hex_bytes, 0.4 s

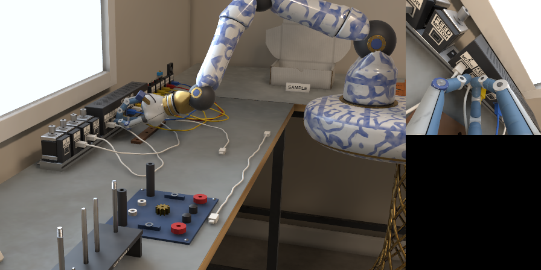R -225 471 1608, -91 33 25, 13 -35 93, 4, tips 0 -13 145, 2 1 141, -9 12 145. Base. Camera 527, 1 31 95, 100 -2 0

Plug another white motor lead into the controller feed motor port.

7DE7F77AA8F05AC805FFF800800800800800800800800800800800800
